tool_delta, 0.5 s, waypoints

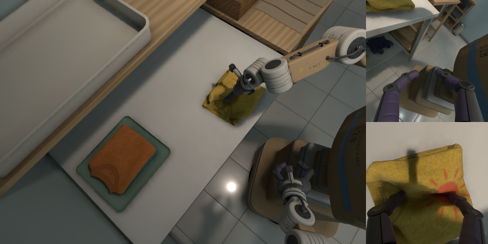R 164 806 425, -11 97 22, 81 -3 58, 93, tips 0 -54 146, 0 55 147. L 325 776 128, 33 64 69, 89 -46 1, 34, tips 0 26 146, 0 -25 147. Base. Camera 826, -6 93 35, 100 6 0

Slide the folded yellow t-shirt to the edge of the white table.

R498501503499500499499t500501500i500500500 L500500500500500500499t500500500i500500500 B482506501
